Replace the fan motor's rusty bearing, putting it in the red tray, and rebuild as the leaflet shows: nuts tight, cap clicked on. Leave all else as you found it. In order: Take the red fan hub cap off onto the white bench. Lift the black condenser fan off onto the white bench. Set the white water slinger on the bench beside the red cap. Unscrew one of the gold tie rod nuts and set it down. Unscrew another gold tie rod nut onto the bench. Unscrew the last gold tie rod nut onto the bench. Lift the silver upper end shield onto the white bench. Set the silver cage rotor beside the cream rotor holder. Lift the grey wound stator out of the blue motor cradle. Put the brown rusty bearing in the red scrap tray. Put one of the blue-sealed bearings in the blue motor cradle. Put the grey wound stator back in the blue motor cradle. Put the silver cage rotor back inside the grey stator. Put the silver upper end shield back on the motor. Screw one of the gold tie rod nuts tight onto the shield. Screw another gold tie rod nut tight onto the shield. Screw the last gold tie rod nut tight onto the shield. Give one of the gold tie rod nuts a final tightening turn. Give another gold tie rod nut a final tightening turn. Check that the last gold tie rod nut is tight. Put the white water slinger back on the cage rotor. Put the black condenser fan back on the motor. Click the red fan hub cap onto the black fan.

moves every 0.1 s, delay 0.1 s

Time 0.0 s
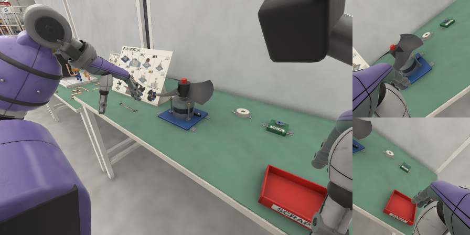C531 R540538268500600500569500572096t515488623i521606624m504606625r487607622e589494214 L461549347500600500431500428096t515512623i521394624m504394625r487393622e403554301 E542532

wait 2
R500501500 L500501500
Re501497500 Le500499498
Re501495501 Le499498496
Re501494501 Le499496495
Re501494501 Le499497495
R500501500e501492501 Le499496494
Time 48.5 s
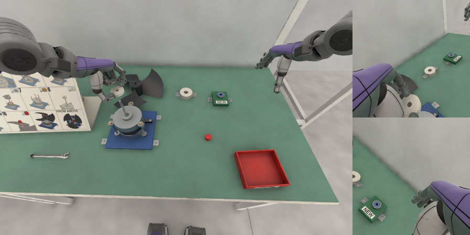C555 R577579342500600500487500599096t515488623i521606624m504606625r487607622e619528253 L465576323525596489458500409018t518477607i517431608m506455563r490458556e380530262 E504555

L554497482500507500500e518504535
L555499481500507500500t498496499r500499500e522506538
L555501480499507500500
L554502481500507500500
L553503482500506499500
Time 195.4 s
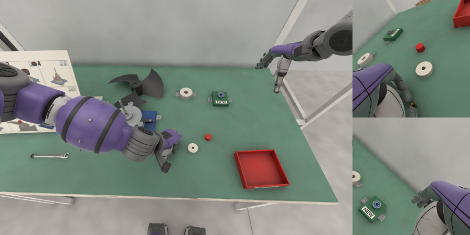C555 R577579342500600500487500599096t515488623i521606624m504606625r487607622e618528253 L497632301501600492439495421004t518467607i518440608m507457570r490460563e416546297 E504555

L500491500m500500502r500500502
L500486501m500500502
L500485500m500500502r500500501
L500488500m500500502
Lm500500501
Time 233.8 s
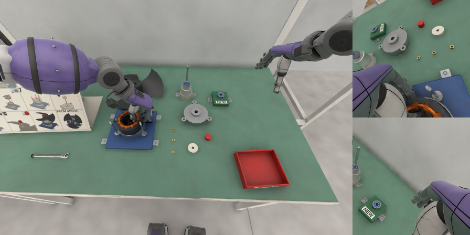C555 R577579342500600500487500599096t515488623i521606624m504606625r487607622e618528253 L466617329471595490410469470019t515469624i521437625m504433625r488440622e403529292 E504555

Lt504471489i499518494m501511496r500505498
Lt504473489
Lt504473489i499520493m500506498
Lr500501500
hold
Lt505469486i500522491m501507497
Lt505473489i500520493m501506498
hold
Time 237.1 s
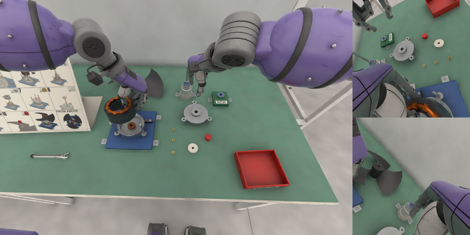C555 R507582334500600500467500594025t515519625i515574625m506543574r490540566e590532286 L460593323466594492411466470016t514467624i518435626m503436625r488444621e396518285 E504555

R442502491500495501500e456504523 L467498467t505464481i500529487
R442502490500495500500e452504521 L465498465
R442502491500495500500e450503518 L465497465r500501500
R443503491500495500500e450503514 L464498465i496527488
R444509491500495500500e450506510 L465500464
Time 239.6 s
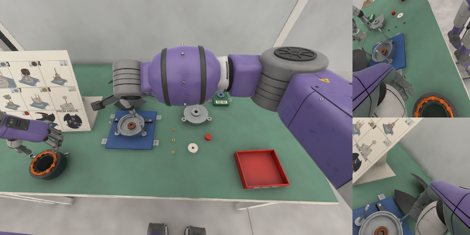C555 R462599328500600500454500589025t515519625i515575625m506543574r490540566e549543298 L396606294471595490410469470048t514485623i522422626m504422625r487422622e373530226 E504555

L495500500t501499501i499500499
L499500500500500500500
hold
hold
hold
L506503498501500500500
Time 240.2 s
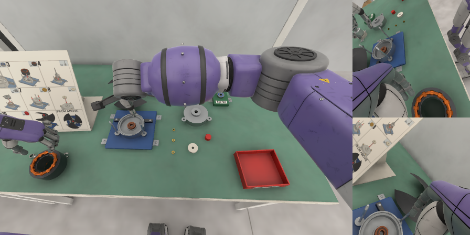C555 R462599328500600500454500589025t515519625i515575625m506543574r490540566e549543298 L394606294471595490410469470047t515484624i521422625m504422625r487422622e373530226 E504555

L512507495501500499500
L516513492502500499500
L517519492503500499500
L512523495502500499500
L506525498
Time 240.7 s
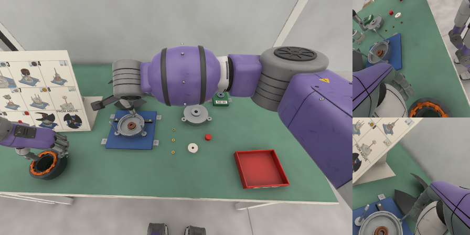C555 R462599328500600500454500589025t515519625i515575625m506543574r490540566e549543298 L401615291472596493409472469047t515484624i521422625m504422625r487422622e373530225 E504555

L501523500
L501519500
L500513501
L500509501
L500505500
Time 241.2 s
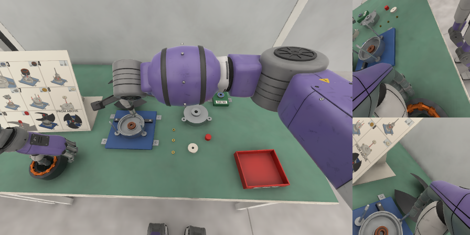C555 R462599328500600500454500589025t515519625i515575625m506543574r490540566e549543298 L402623291472596493409472469047t515484624i521422625m504422625r487422622e373530231 E504555

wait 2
Lt500497500i500503500m500503500r500503500
Lt500495500i500505500m500505500r500505500
Li500505500m500505500r500505500
Lt500496500i500505500m500505500r500505500
Lt500496500i500505500m500505500r500505500
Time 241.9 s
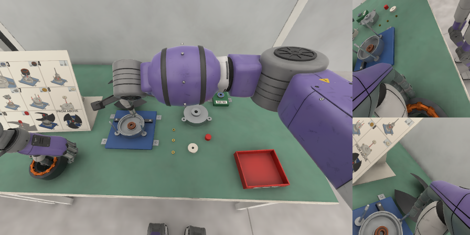C555 R462599328500600500454500589025t515519625i515575625m506543574r490540566e549542297 L402623291472596493409472469037t515480624i521427625m504428625r487427622e373530231 E504555

Lt500496500i500505500m500505500r500505500
Lt500496500i500505500m500505500r500505500
Lt500496500i500505500m500505500r500505500
Lt500495500i500505500m500505500r500505500
Lt500495500i500505500m500501500r500505500
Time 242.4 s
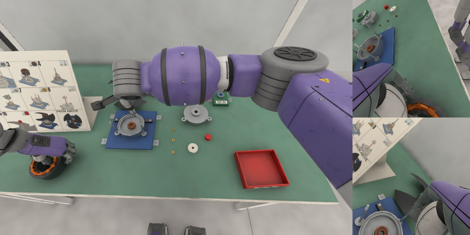C555 R462599328500600500454500589025t515519625i515575625m506543574r490540566e549543297 L402623291473596493409472469024t515474625i521435625m504435626r487435622e373530231 E504555

Lt500495500i500499500r500505500
Lt500493498i500505498m500504498r500505500
Lt502478492i500514495m501509497
Lt504465483i499523491m501514494
Lt505461480i499525490m501515494
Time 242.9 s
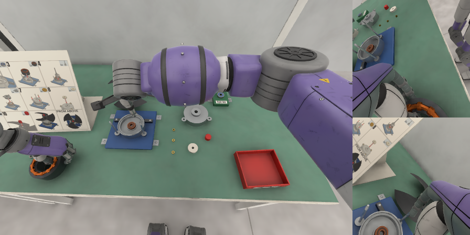C555 R462599328500600500454500589025t515519625i515575625m506543574r490540566e549543297 L402623291473596494409472469017t515469624i521437625m504436625r487442622e373530231 E504555

Lr500501500
hold
Lm500515494r501507497
hold
hold
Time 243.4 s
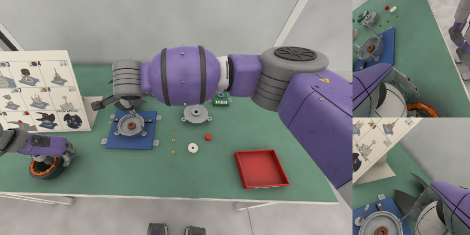C555 R462599328500600500454500589025t515519625i515575625m506543574r490540566e549542297 L402623291473596494409473469015t516468624i529440625m505436625r488443621e373530231 E504555

R495504498 Lt505467484i491519492m500513495r501504499
R489509496 Li491520492
R486517495 Lt506465483i493522491
R487523496e487525492 Lt507461479i498524489m501513494
R493528497e493536488 Lr500501500
R498531498e497535487 Li503524490m501512495r499499500e500497502
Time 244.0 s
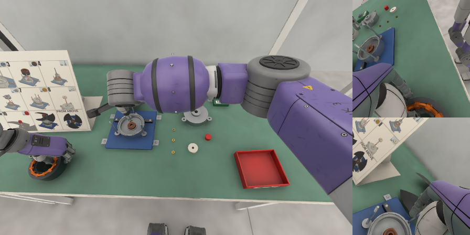C555 R457608326500600499454501589025t515519625i515575625m506543574r490540566e543552294 L402623291473596494409473469016t515469624i516438625m504439625r488446621e373530231 E504555

R501530500e499529488 Lr499497501
R500528500e498526487 Lt506461480m501511495r500499500
R500520500e498518491 Lr500502499
R500513500
R500510500
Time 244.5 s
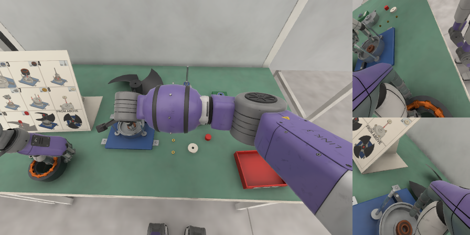C555 R457620326500600500454500589025t515519625i515575625m506543574r490540566e542563289 L402623291473596494409473469015t516468624i516437625m504439625r488446620e373529231 E504555

R500507500
hold
Lt504461480
R500500500
hold
Rt500504500i500498500 Lt503465483i504523491m500510496r500499500
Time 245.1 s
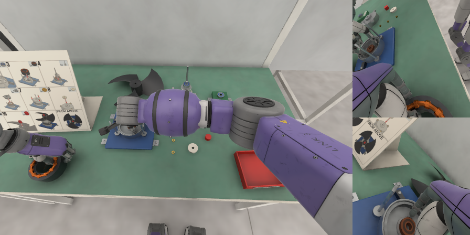C555 R457622326500600500454500589025t515519625i515575625m506543574r490540566e542564289 L402623291473596494409473469015t516468624i516437625m504439625r488446620e373529231 E504555

Rt500507500i500495500 Lt501472488i504519493m500507497
R500501500 Li502518493
Rt500501500i500495500 Lt501468486i499520492m501508497r500501500
Ri500495500 Lt502465483i499522491m501509496r501502499
Rt500505499i500497499 Lt502461480i498524490m501511496
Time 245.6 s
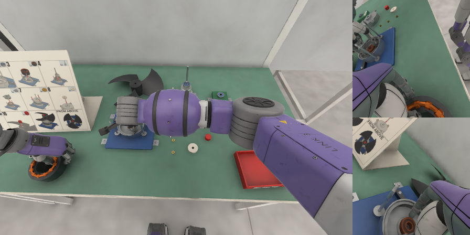C555 R457622326500600500454500589018t515523625i515570626m506543574r490540566e542564289 L402623291473596494409473469015t516469624i522438625m504439625r488446620e373529231 E504555

Rt501510498i501493498m500500498r500500498 Lr500501500
Rt501513498i501491498m500500497r500500497 Lr500501500
Ri501491498m500500497r500500497 Lm500511495
Rm500500497r500500497
Rm500500497r500500497
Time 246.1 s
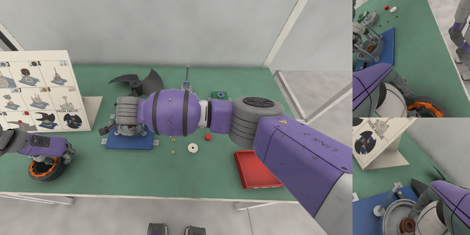C555 R457622326500600500454500589015t515526625i516568625m506544571r490540563e542564289 L402623291473596494409473469015t515469624i520438625m504438625r488447620e373529231 E504555

Rm500500497r500500497
hold
Rt501510497m500500497r500501497
hold
Rm500500497r500501498
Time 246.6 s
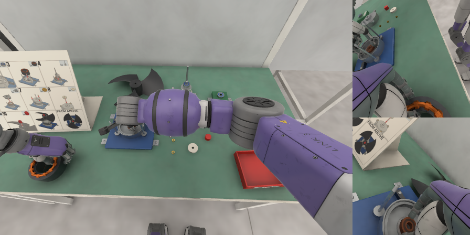C555 R457622326500600500454500589015t515526624i516568625m506544566r490541558e542564289 L402623291473596494409473469015t515468624i520438625m503439625r488447620e373529231 E504555

R500499500
R500497500m500501498r500501499
R500495501
R500494501
R500493500
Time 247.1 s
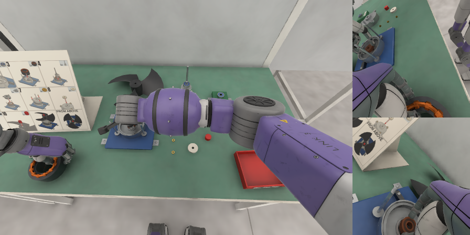C555 R457620326500600500454500589015t515526624i516568625m506545564r490542557e542563289 L402623291473596494409473469015t515469624i520438625m503439625r488447620e373529231 E504555

R500493500
R500495500
hold
hold
hold
R500497501
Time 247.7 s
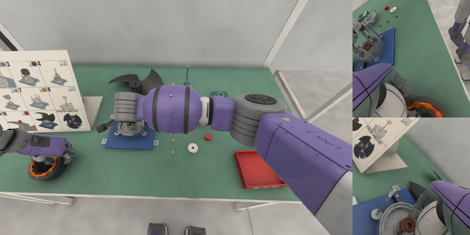C555 R457618326500600500454500589015t515526624i516568625m506545564r490542557e542563290 L402623291473596494409473469015t515469624i520438625m503439625r488447620e373529231 E504555

R500494501
R500491500
R500488500 Lm501510496
R500480500
R500473500e502485507
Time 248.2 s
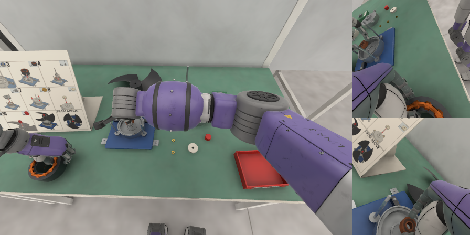C555 R457612326500600500454500589015t515526624i516568625m506545564r490542557e543560291 L402623291473596494409473469015t515468624i520438625m504438625r488447620e373529231 E504555

R500470500
R501470501
R503471500
R507473497
R519480493
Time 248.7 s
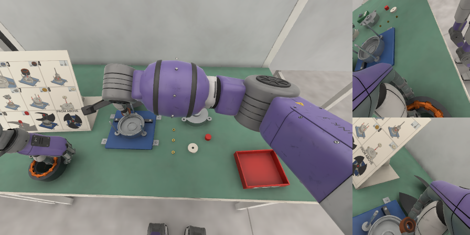C555 R458597326500600500454500589015t515526624i516568625m506545564r490542556e545553294 L402623291473596494409473469015t515468624i520438625m504438625r488447620e373529231 E504555

R532489489e532496502
R545496485e544499498
R552500482e551501493
R555502481e555502488 Lr500502499
R555505480e555502483
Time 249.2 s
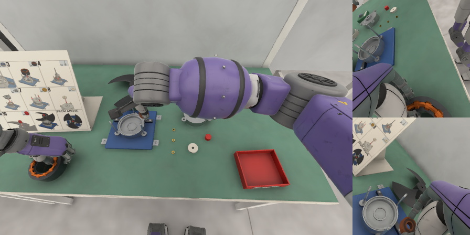C555 R480594317500600501454499589015t515526624i516568625m506545564r490542556e568553291 L402623291473596494409473469015t515468624i520438625m504438625r488447620e373529231 E504555

R555506481e554501479
R555507481e554499474
R554508481
R555508482
R554508485
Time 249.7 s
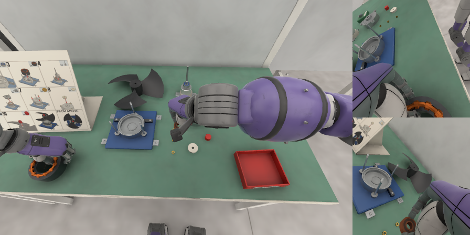C555 R509597307500600500454500589015t515526624i516568625m506545564r490542556e596553276 L402623291473596494409473469015t515468624i520438625m504438625r488447620e373529231 E504555

R554507488
R554507492e544481454
R556507495e541476450
R558507494e535475445
R561507490e531472438
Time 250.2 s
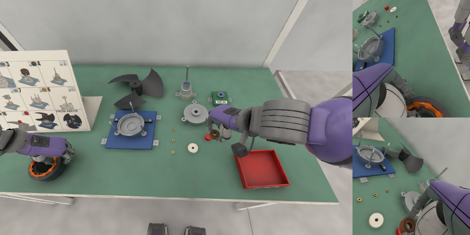C555 R541601301500600500454500589015t515526624i516568625m506545564r490542556e618543249 L402623291473596494409473469015t515468624i520438625m504438625r488447620e373529231 E504555

R562508483
R560508477
R555509471
R548511468 Lt502462481m501509497r500502499
R536518473
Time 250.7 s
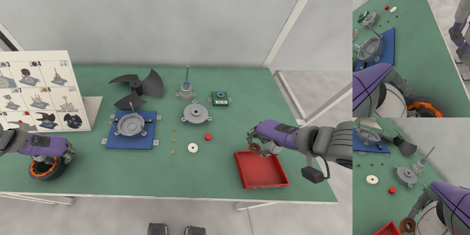C555 R567606288500600500454500589015t515526624i516568625m506545564r490542556e625527217 L402623291473596494409473469015t515468624i520438625m504438625r488447620e373529231 E504555

R522525481
R511525490
R503519495
R499510498
hold
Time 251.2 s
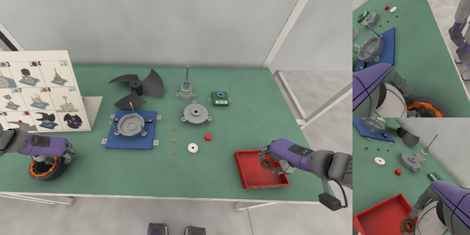C555 R573616282500600500454500589015t515526624i516568625m506545563r490542556e625526214 L402623291473596494409473469015t515468624i520438625m504438625r487447620e373529231 E504555

hold
R499505498
R498511495
R498517495
R499519497
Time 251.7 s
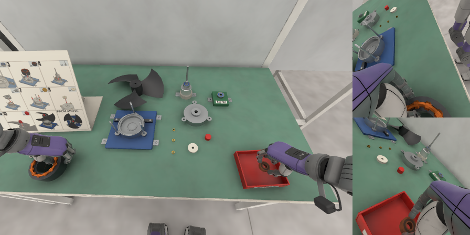C555 R572621281500600500454500589015t515526624i516568625m506545563r490542556e625528215 L402623291473596494409473469015t515468624i520438625m504438625r487447620e373529231 E504555

R499517500
R500512500
R500509500
R500506500
hold
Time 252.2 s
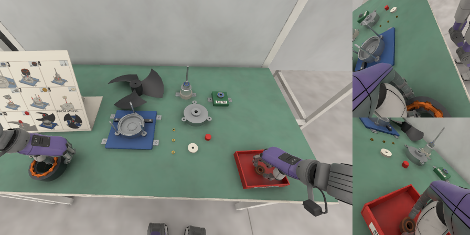C555 R572626281500600500454500589015t515526624i516568625m506545563r490542556e625531219 L402623291473596494409473469015t515468624i520438625m504438625r487447620e373529231 E504555

R500501500
hold
hold
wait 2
Rt500505499i500495499
Rt500499500i500499500
